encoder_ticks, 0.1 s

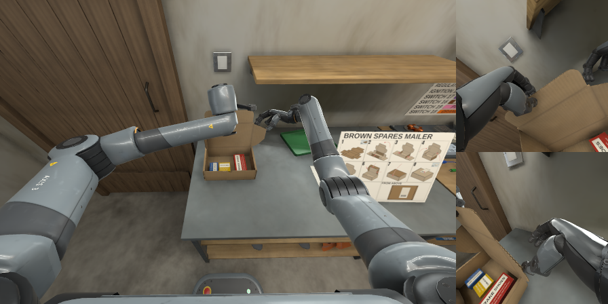R joints 47 23 1 58 70 -74 1, 724 -166 973, -19 71 -67, 96 28 3, 46, tips 16 15 123, 26 78 125, 6 78 125, -13 41 67. L joints 70 38 -66 99 22 -78 80, 682 0 1080, 35 1 -94, -94 -3 -35, 0, tips 17 -43 121, 24 -56 123, 6 -56 123, -13 -42 57. Torso joints 671. Base. Head -1 47. Camera 128 0 1426, 69 -1 -73, -1 -100 0
2588,2306,2063,2710,2849,1203,2060,46,16,15,123,26,78,125,6,78,125,-13,41,67,2840,2475,1297,3176,2299,1160,2954,0,17,-43,121,24,-56,123,6,-56,123,-13,-42,57,671,0,0,2048,2042,2579

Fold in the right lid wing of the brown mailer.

2529,2300,2078,2794,2857,1189,2094,46,16,15,123,26,78,125,6,78,124,-13,41,67,2836,2471,1291,3166,2299,1165,2955,0,22,-69,107,23,-41,116,6,-41,115,-13,-43,57,671,0,0,2048,2041,2579
